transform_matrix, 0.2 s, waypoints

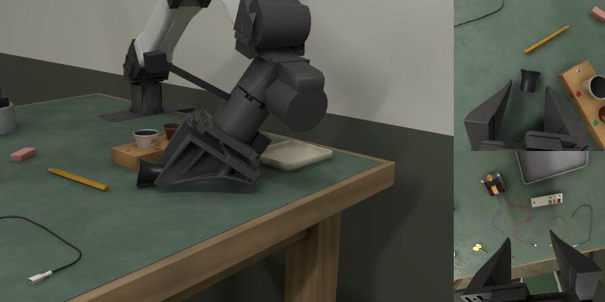R 400 -296 127, 3 1 -100, 2 100 1, 75. L 436 77 19, -32 -48 -82, -83 56 -1, 64. Camera 998 -303 248, -72 63 -29, 66 75 0
right matrix: -0.999 0.020 0.026 0.400 0.021 1.000 0.008 -0.296 -0.026 0.008 -1.000 0.127; gripper: 0.075
left matrix: -0.461 -0.829 -0.316 0.436 -0.673 0.559 -0.484 0.077 0.578 -0.010 -0.816 0.019; gripper: 0.064

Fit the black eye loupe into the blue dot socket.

right matrix: -0.999 0.020 0.026 0.400 0.020 1.000 0.008 -0.296 -0.026 0.008 -1.000 0.127
left matrix: -0.499 -0.827 -0.259 0.435 -0.721 0.562 -0.406 0.075 0.481 -0.016 -0.876 0.026
